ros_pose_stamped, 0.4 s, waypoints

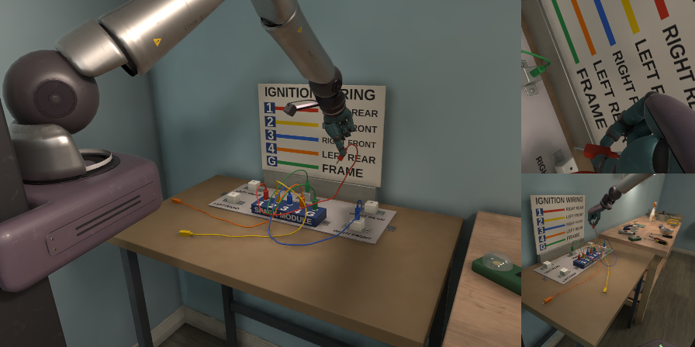R 712 -231 202, 11 -30 -95, 93 36 0, 0, tips 15 40 124, 16 62 126, 6 45 62, -10 42 56, -22 42 51. Base. Camera -294 -489 503, 84 43 -33, 44 -90 -5
pose: {position: {x: 0.7120, y: -0.2308, z: 0.2020}, orientation: {x: 0.560, y: 0.812, z: -0.095, w: 0.134}}
gripper: {position: 0.0000}
thumb: {thumb_x: 0.0151, thumb_y: 0.0396, thumb_z: 0.1241}
index: {index_x: 0.0164, index_y: 0.0623, index_z: 0.1255}
middle: {middle_x: 0.0065, middle_y: 0.0447, middle_z: 0.0625}
ring: {ring_x: -0.0103, ring_y: 0.0422, ring_z: 0.0558}
little: {little_x: -0.0221, little_y: 0.0421, little_z: 0.0506}
base: {forward: 0.0000, left: 0.0000, turn_left: 0.000}

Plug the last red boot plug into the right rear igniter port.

pose: {position: {x: 0.7479, y: -0.2842, z: 0.1336}, orientation: {x: 0.471, y: 0.827, z: -0.147, w: 0.270}}
gripper: {position: 0.0002}
thumb: {thumb_x: 0.0171, thumb_y: 0.0542, thumb_z: 0.1192}
index: {index_x: 0.0183, index_y: 0.0471, index_z: 0.1204}
middle: {middle_x: 0.0065, middle_y: 0.0447, middle_z: 0.0624}
ring: {ring_x: -0.0106, ring_y: 0.0424, ring_z: 0.0557}
little: {little_x: -0.0214, little_y: 0.0413, little_z: 0.0512}
